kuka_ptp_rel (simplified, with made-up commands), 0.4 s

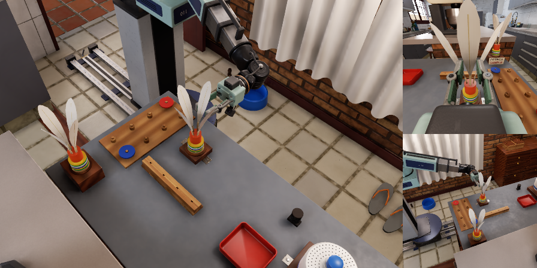R joints 17 76 67 67 -97 -74 105, 601 -395 168, 1 -100 5, -100 -1 1, 27. Torso joints 693. Base. Camera 1089 -887 915, -45 44 -78, 70 72 1

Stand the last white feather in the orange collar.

PTP_REL {A1 0.00, A2 -0.09, A3 0.1, A4 0.1, A5 -0.02, A6 -0.01, A7 0.09}
GRIP(26.5)
